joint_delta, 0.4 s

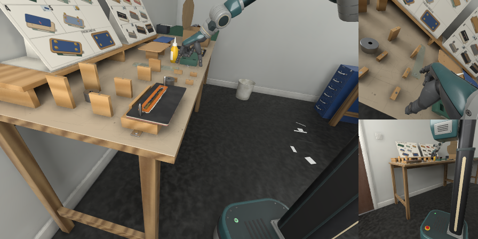R joints 45 116 -81 108 71 -21 39, 321 -576 849, -1 -2 -100, 91 -42 -1, 69, tips 16 -11 123, 15 104 124, 6 43 74, -10 40 66, -21 39 60. Torso joints 632. Base. Camera 533 197 1075, -20 -80 -57, -98 19 8

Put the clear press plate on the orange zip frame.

R516468462482430511558500t500500500i500500500m500500500r500500500l500500500 B500500500
